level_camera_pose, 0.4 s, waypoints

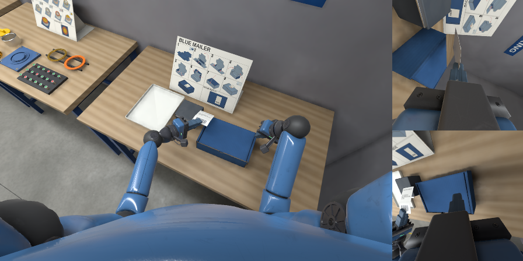R 271 700 365, -19 91 36, 85 34 -41, 0. L 10 711 435, 81 26 52, 13 -96 26, 0. Base. Head -2 61. Camera 876, 0 88 48, 100 0 0
R568675341481591536585534459000 L503678359581526552513404526000 B500500500 E500500

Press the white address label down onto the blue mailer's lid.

L525678347580526554513405527000
